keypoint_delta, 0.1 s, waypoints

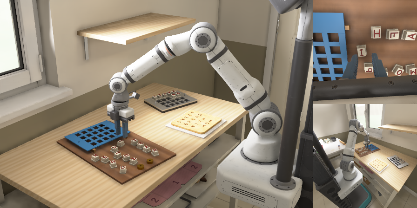R -146 763 1448, 0 100 1, 77 0 -64, 29. Base. Camera 834, 0 40 92, 100 0 0

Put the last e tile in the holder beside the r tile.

R463507417499501498500500499
